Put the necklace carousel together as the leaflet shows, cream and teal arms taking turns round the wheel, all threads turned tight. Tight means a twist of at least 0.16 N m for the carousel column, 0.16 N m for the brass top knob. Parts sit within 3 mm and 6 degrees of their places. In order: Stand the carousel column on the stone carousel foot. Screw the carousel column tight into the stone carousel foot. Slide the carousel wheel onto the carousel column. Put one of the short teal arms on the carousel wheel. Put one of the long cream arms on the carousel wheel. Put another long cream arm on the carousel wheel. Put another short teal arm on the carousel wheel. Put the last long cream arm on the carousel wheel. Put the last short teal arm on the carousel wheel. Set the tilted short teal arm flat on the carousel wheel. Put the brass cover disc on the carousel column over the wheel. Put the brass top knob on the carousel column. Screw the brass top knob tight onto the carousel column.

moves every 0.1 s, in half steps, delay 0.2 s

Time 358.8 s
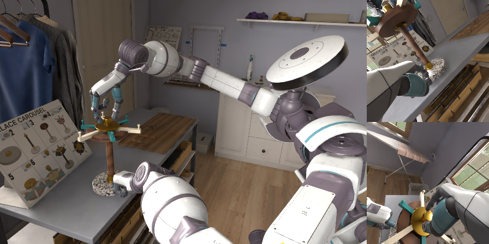C522 R439591477500600500415499447016t512533653i533584655m509555588e522564585 L457661450480597516576525440000t545404617i540364649m508450580e539606323

Rt504512499i498489498 Li499514504
Rt510513499i493487497
Rt512509500i494491498
Rt512507500i495493498
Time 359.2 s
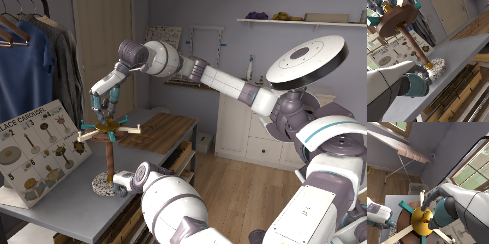C522 R439591477500600500415499447000t503544653i540571654m509555588e522564585 L457661450480597516576526440000t545404617i540364650m508450580e539606323

Rt512507499i495494497 Li499513504
Rt512508498i494494497
Rt513508498i493494497
Rt514509497i492493497
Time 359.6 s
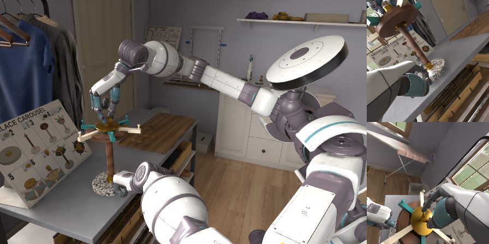C522 R439591477500600500415499447003t506541654i537573655m509555588e522564585 L457661451480597516576526440000t545404617i540364650m508450580e539606323

Rt515511497i493492497
Rt514512497i494491497
Rt512514496i495490496
Rt505501499i495502500
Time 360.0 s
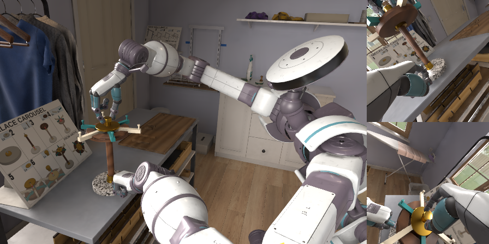C522 R438591477499600499415499447011t515536654i529579655m509555588e522564585 L457661451480597517576526440000t545404617i540364650m508450580e539606323

Rt503498499i498504500
Rt501497499i500505500 Li499512504
Rt498498500i503503500
Rt490500500i509500500
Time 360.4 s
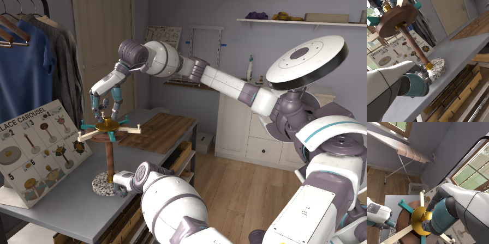C522 R439591477499600500415499447016t521533653i523583655m509555588e522564585 L457661450480597517576526440000t545404617i540364650m508450580e539606323

Rt484505500i515495500
Rt483510500i516491500
Rt490510500i510491500
Rt500511500i501490499
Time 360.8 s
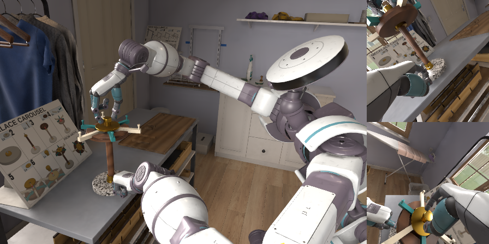C522 R439591477500600500415499447014t508534654i536582655m509555588e522564585 L457661450480597516576526440000t545404617i540364650m508450580e539606323

Rt509513499i494488497
Rt511513499i493488497
Rt512508500i495493498 Li500513504
Rt512507499i495493497
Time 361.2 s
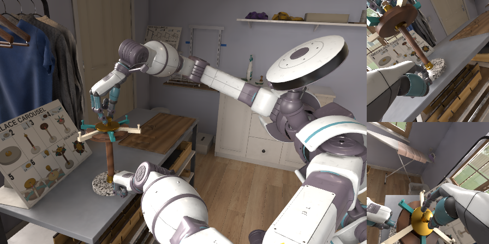C522 R439591477500600500415499447000t503544654i540572654m509556588e522564585 L457661450480597516576526440000t545404617i540364650m508450580e539606323

Rt513507499i494494497
Rt513508498i493494497
Rt514509497i493493496
Rt515511497i493492497
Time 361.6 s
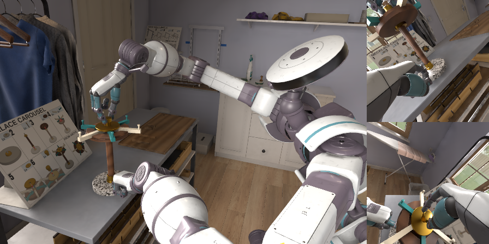C522 R439591477500600500415499447005t507540654i536574655m509555588e522564585 L457661450480597516576526440000t545404617i540364650m508450580e539606323

Rt514512497i493491497
Rt512513496i494490497
Rt510514496
Rt503500499i498503500 Li499513503
